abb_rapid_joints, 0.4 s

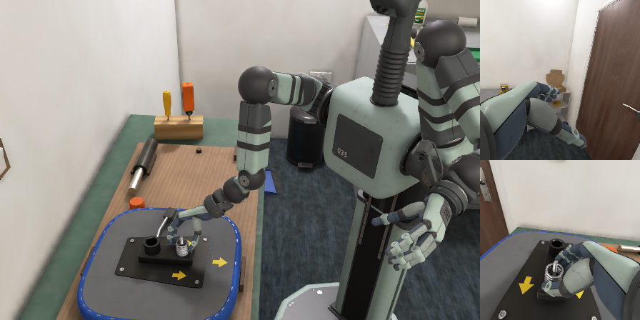R joints 122 -10 17 114 44 34 100, 557 -166 128, 58 31 -75, 49 -87 2, 44, tips 13 10 104, 18 67 105, 3 66 105, -11 67 102. L joints 170 -18 -66 144 -69 18 31, 434 311 469, 75 -47 -47, -61 -76 -23, 81, tips 13 10 103, 18 -89 104, 3 -89 105, -11 -90 102. Torso joints 762. Base. Camera 944 594 992, -49 -65 -58, -81 59 2
T_ROB_R: MoveAbsJ [122.0,-10.0,16.8,113.7,44.2,34.2,99.6], vmax, fine, tool0;
T_ROB_R: g_MoveTo 43.6;
T_ROB_R: Set_thumb [12.7,10.3,104.3];
T_ROB_R: Set_index [18.0,66.7,105.3];
T_ROB_R: Set_middle [3.4,66.4,105.4];
T_ROB_R: Set_ring [-10.8,66.5,102.1];
T_ROB_L: MoveAbsJ [170.0,-17.8,-66.1,144.0,-69.0,18.4,30.6], vmax, fine, tool0;
T_ROB_L: g_MoveTo 80.6;
T_ROB_L: Set_thumb [12.6,10.3,103.3];
T_ROB_L: Set_index [17.8,-89.0,104.3];
T_ROB_L: Set_middle [3.3,-89.5,105.3];
T_ROB_L: Set_ring [-10.6,-90.1,102.1];
Set_torso [761.7];
Set_base [0.0,0.0,0.0];

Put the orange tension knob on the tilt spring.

T_ROB_R: MoveAbsJ [126.0,-9.2,17.7,116.0,43.7,32.7,98.6], vmax, fine, tool0;
T_ROB_R: g_MoveTo 42.2;
T_ROB_R: Set_thumb [12.8,11.9,104.3];
T_ROB_R: Set_index [17.9,67.1,105.7];
T_ROB_R: Set_middle [3.5,66.9,105.8];
T_ROB_R: Set_ring [-10.8,67.3,102.1];
T_ROB_L: MoveAbsJ [170.1,-17.8,-66.2,144.1,-69.1,18.4,30.4], vmax, fine, tool0;
Set_base [0.0,-0.1,0.0];
